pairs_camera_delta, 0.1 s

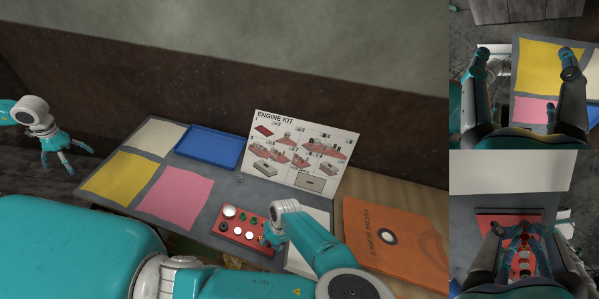R 161 317 707, -2 69 73, -91 28 -29, 15, tips 0 -12 123, 14 0 123, 0 16 122, -14 0 123. L -569 33 746, -3 69 73, -54 -62 57, 126, tips 0 73 123, 73 0 123, 0 -73 123, -73 0 123. Base. Camera 782, 3 -69 -72

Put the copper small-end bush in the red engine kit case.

R: position x=+0 y=+7 z=+8 rotation rx=+0.0 ry=+0.1 rz=+0.0 grip=-15 thumb thumb_x=+0 thumb_y=+7 thumb_z=-4 index index_x=-13 index_y=+0 index_z=-7 middle middle_x=+0 middle_y=-11 middle_z=-5 ring ring_x=+14 ring_y=+0 ring_z=-7 | L: position x=+0 y=+0 z=+0
